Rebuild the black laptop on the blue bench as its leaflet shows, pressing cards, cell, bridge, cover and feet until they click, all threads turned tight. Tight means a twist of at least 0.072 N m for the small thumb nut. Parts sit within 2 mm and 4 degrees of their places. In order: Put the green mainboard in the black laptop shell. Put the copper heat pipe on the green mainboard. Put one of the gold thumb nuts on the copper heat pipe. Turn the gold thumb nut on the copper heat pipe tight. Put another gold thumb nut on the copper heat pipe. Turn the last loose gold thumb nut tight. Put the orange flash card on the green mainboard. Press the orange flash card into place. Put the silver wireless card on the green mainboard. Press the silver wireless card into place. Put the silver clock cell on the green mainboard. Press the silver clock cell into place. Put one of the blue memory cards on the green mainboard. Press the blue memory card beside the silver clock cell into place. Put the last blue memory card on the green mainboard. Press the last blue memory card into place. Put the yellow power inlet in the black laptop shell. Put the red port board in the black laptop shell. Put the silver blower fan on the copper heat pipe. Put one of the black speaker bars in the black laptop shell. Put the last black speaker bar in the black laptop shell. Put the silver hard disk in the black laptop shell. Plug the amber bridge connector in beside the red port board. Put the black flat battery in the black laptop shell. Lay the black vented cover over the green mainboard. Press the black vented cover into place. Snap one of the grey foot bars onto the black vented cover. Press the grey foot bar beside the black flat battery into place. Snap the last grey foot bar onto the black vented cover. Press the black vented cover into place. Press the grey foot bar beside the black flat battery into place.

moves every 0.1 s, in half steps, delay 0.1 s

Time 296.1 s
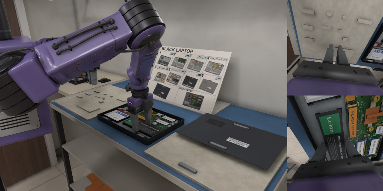C520 R492606449501600500572500569060e498506375 L428584530500600500569501428016e347532531

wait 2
R501504497500500500510
R501504497500500500504
R501498497
R504486498
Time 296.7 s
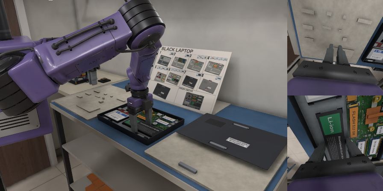C520 R492606448501600500572500569064e498506375 L428584530500600500569501428016e347532531

R505470496
R508456492
R509454492500508500500
R513464490500522500500
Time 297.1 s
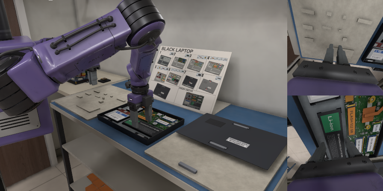C520 R493600448501600500573499569064e497503373 L428584530500600500569501428016e347532531

R517474488500542500500
R525480482500562500500e492482501
R533482477500580500500e493482499
R544484470500594500500e493484494
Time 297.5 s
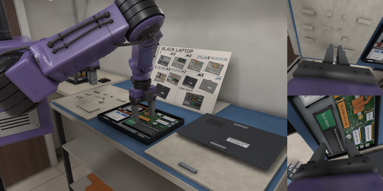C520 R496596446501600500589500545064e497501370 L428584530500600500569501428016e347532531

R547486468500598500500e494486492
R544490472500592500500
R538492477500578500500
R529496481500560500500
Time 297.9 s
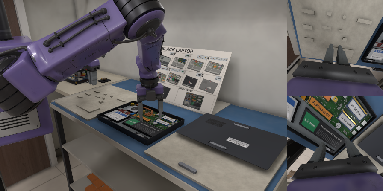C520 R503594442500600500600500496064e497499366 L428584530500600500569501428016e347532531

R525496482500550500500
R523498483500548500500
R529498481500556500500
R535498476500572500500
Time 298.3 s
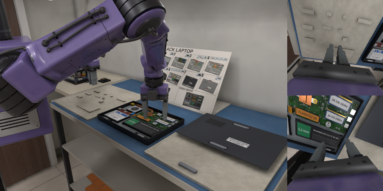C520 R507593439500600499595500467064e497499363 L428584530500600500569501428016e347532531

R543500473500586500500
R545500469500596500500
R545502469500594500500e495492504
R541502473500586500500
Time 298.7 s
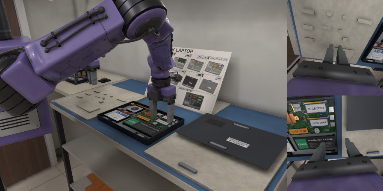C520 R513593435500600499568500427064e497499360 L428584530500600500569501428016e347532531

R532504479500568500500
R524504485500548500500
R515502489500530500500
hold
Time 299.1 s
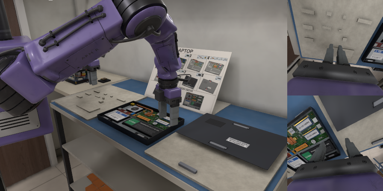C520 R517593432500600500543500410064e497498360 L428584530500600500569501428016e347532531

hold
hold
hold
R505504496500506500510
R510504493500516500500
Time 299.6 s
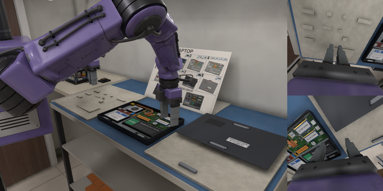C520 R518593432500600500539500408064e497498359 L428584530500600500569501428016e347532531

R519504488500532500500
R528504483500550500500
R536506478500572500500
R544506472500590500500
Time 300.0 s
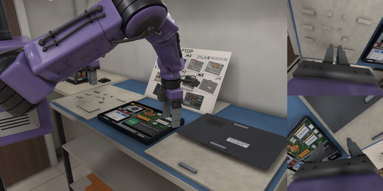C520 R520593430500600499521500402074e498499358 L428584530500600500569501428016e347532531

R549508468500600500500
R551508467500602500500
R546506471499590498500
R537506475500576500500e496494515
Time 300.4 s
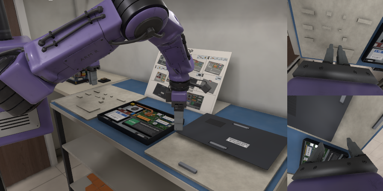C520 R528594426499600500468500405074e498500356 L428584530500600500569501428016e347532531

R529504481500560500500
R526504484500550500500
R528504483500552500500
R532504479500562500500
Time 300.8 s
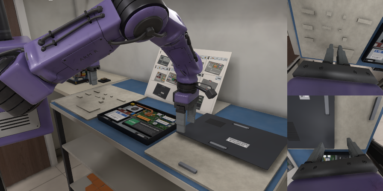C520 R533594423499600500438499422074e498499357 L428584530500600500569501428016e347532531

R537506475500574500500
R541506473500582500500
R537506475500576500500
R534506478500566500500
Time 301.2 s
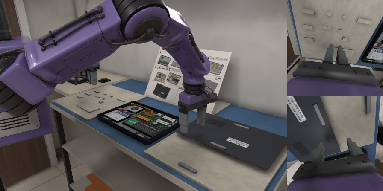C520 R538595419499600500412499452074e498500356 L428584530500600500569501428016e347532531

R528504483500554500500
R526504484500550500500
R529504481500556500500
R534506478500568500500
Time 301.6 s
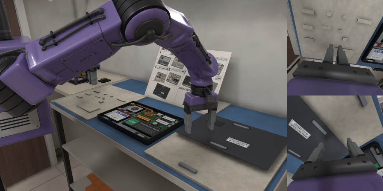C520 R543595417499600500402499482074e499501356 L428584530500600500569501428016e347532531

R543506473500586500500
R550506469500598500500
R552508469500602500500e500500526
R548508470500596500500e500500526
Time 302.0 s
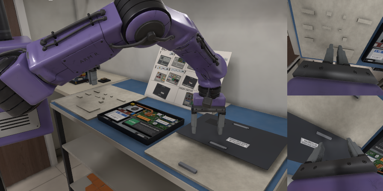C520 R549595413499600500404499529074e499503357 L428584530500600500569501428016e347532531

R540508476499580498500
R530506483499562498500
R520510487500540500500
R512514493500522500500
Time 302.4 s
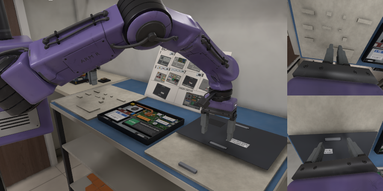C520 R555596409500600500425500567074e500504358 L428584530500600500569501428016e347532531

hold
hold
hold
hold
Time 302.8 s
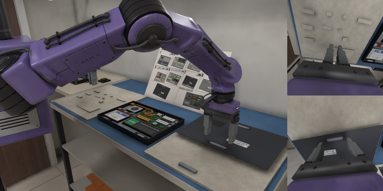C520 R556598408500600500430500571074e500504359 L428584530500600500569501428016e347532531

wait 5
R498512496
R494522492
R493530488
R495534489500502500500
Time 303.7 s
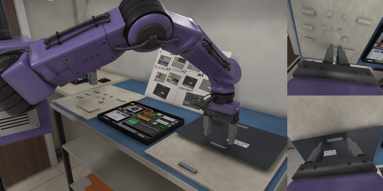C520 R555599408500600500430500571074e500505358 L428584530500600500569501428016e347532531

R497532493
R498528496
R499520498
hold
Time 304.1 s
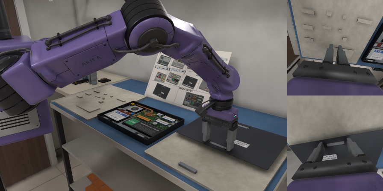C520 R554604407500600500431500572074e501507358 L428584530500600500569501428016e347532531

hold
hold
R502506499500500500460
R502506499500500500460
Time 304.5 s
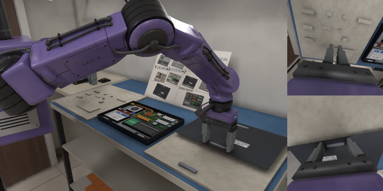C520 R554604407500600500431500572064e501507358 L428584530500600500569501428016e347532531

R504506498500500500460
R504504498500500500490
R504506498500500500490e501502502
R502506499500498500490e505516482
Re512534467
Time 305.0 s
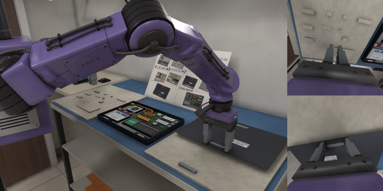C520 R554604407500600500430500572064e502508357 L428584530500600500569500428016e347532531

Re512544458
Re513552459
Re511556460
Re509558466
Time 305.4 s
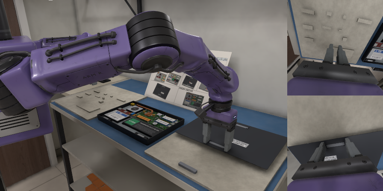C520 R554604407500600500430500571064e503514350 L428584530500600500569500428016e347532531

Re506560469
Re503562472
Re505568481
Re502566484
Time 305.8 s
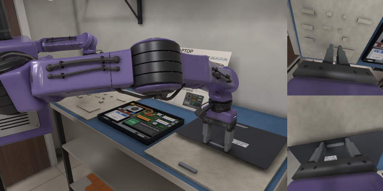C520 R554604407500600500430500571064e504526343 L428584530500600500569500428016e347532531

Re500566489 Le487502495
Re498566495
Re495568498
R504504498e496564506
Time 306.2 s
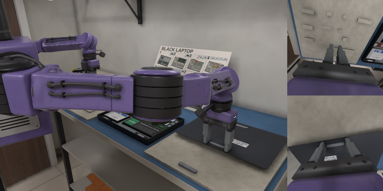C520 R554604407500600500430500571064e504537340 L428584530500600500569500428016e347532531

Re492564508
Re492562512
Re489564516
Re489562520
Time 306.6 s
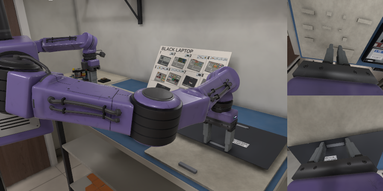C520 R554604407500600500430500571064e503545340 L428584530500600500569501428016e347532531

Re486562523
R501498497500502500500
R501488497
R498470501
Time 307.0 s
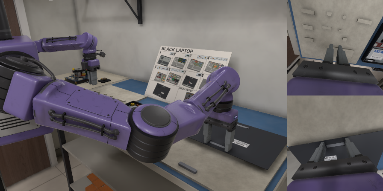C520 R554604407500600500430500572064e501555341 L429584530500600500569501428016e347532531

R495450504
R478444514502500499500
R457450527
R430458544
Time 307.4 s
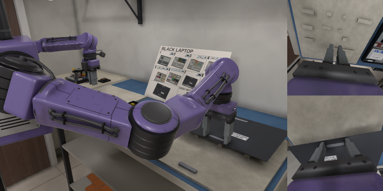C520 R552596409500600500431500572064e501552341 L429584530500600500569501428016e347532531

R409466555e503502516
R395470564
R386476569
R386482569
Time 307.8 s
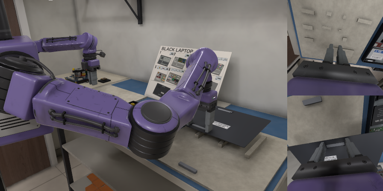C520 R536590418500600500431500572064e501553342 L428584530500600500569501428016e347532531

R390488568
R405494557
R421496548
R439498535
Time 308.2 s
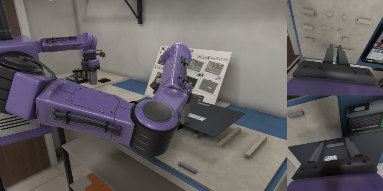C520 R520588428500600500431500572064e502555347 L428584530500600500569501428016e347532531

R452500530
R450502531
R440502537
R421504548
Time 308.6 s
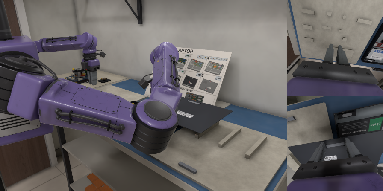C520 R511588434500600500431500572064e501556351 L429584530500600500569501428016e347532531

R404504560502500499500
R391510565
R386514569
R388520569
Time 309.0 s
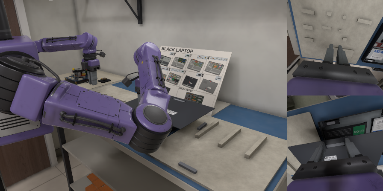C520 R495589444500600500431500572064e498564362 L428584530500600500569501428016e347532531

R393524564
R409530555
R429534542503500501500
R455536526
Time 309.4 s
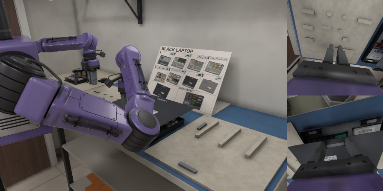C520 R481593453500600500431500572064e493569372 L428584530500600500569501428016e347532531

R477534512
R491524504
hold
hold
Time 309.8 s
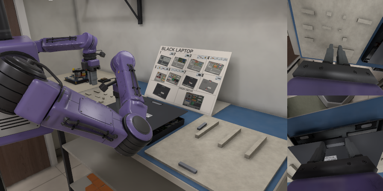C520 R477598455499600500431499572064e488575375 L429584530500600500569501428016e347532531

R501504497
hold
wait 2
R496504491
R489510485
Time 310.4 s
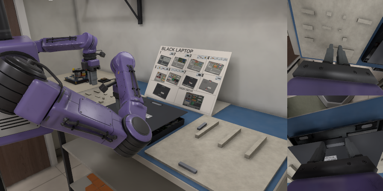C520 R477598455499600500431499572064e488576375 L429584530500600500569501428016e347532531

R481514478
R478518475499498498500
R481520478
R486520484
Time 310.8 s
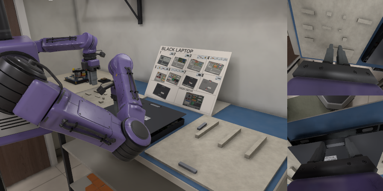C520 R474599453500600500431500572064e487577373 L428584530500600500569501428016e347532531

R493520490
R498518495
R501514497
hold
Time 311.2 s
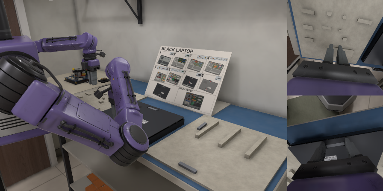C520 R472603451500600500430500572064e485580371 L428584530500600500569501428016e347532531

hold
hold
R501504497500500500510
R501504497500500500506
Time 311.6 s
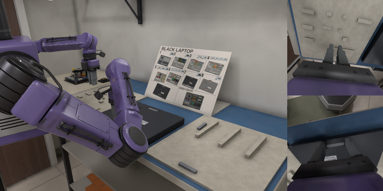C520 R472603451500600500430500572069e485580371 L428584530500600500569501428016e347532531

R501502497
R502496499
R505488502
R520486515
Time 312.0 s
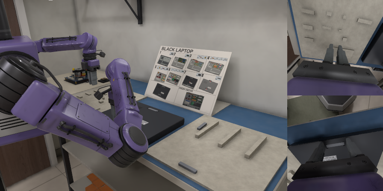C520 R472603451500600500430500572070e485580372 L428584530500600500569501428016e347532531

R536490532
R556496552
R567500564
R572502565
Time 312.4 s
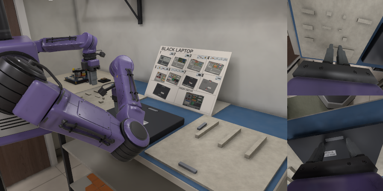C520 R478601457500600499430500572070e486577378 L428584530500600500569501428016e347532531

R565502559
R550506544
R532512528
R517516514
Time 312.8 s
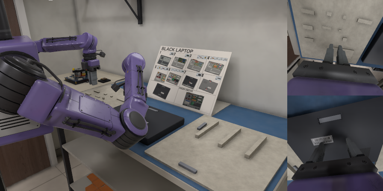C520 R488601466499600499430500572070e485574385 L428584530500600500569501428016e347532531

R509518505
R503514501
hold
hold
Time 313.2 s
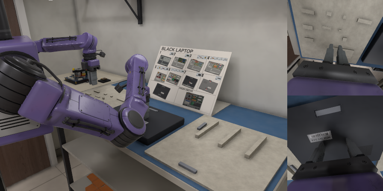C520 R489603467500600500430500572070e484575385 L428584530500600500569501428016e347532531

R501514497
R501520497
R501528497
R501536497
hold
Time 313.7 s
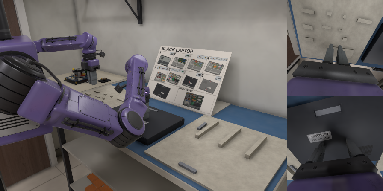C520 R489603467500600500430500572070e483575385 L428584530500600501569501428016e347532531

hold
R501528497
R501522497
R501514497
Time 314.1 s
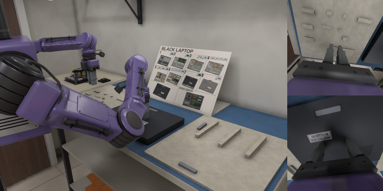C520 R489603467500600500430500572070e483575385 L428584530500600501569501428016e347532531

R501508497
hold
hold
hold
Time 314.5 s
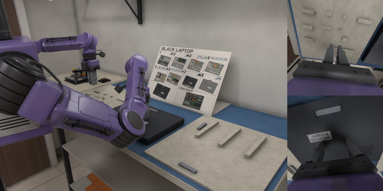C520 R489603467500600500430500572070e484575385 L428584530500600500569501428016e347532531

R501496497500500500460
R503482497500500500460
R515466494500500500462
R530452489
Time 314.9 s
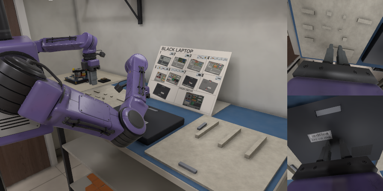C520 R490601467500600500430500572030e485573385 L428584530500600500569501428016e347532531

R563452479
R596460469
R628470459
R645478456
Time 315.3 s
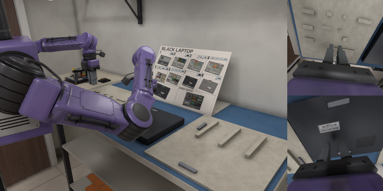C520 R502594463500600500430500572021e490567383 L428584530500600500569501428016e347532531

R646486456
R635494458
R607500466
R584504472
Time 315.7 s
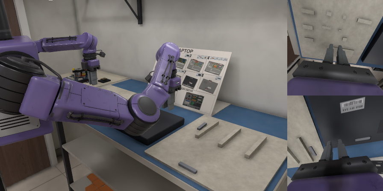C520 R524592457499600500430500572021e494562380 L428584530500600500569501428016e347532531

R570506476
R573508477
R590514471
R607522466e508452527
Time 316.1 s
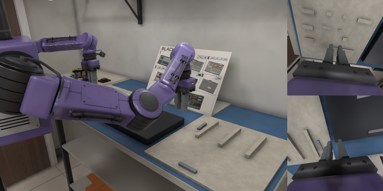C520 R536592453500600500430500572021e495559381 L428584530500600500569501428016e347532531

R609530465e507442532
R596536471e503440536
R567538479e497456534
R538536488
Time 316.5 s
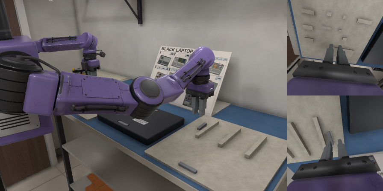C520 R551597449499600500430500572021e497550384 L429584530500600500569501428016e347532531

R516526493
R507516495
hold
hold
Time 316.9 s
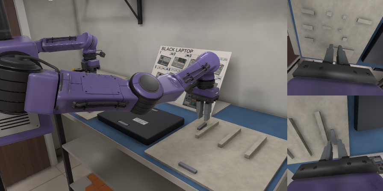C520 R553600448500600500430500572021e497550385 L428584530500600500569501428016e347532531

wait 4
R499502498
hold
hold
hold
R498508495500496500500
R493514490500494500500
R492522486500490500500
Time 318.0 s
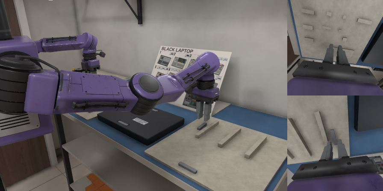C520 R553600448500600500430500571021e497551384 L428584530500600500569501428016e347532531

R492524486500490500500
R493528490
R497528493
R498526496
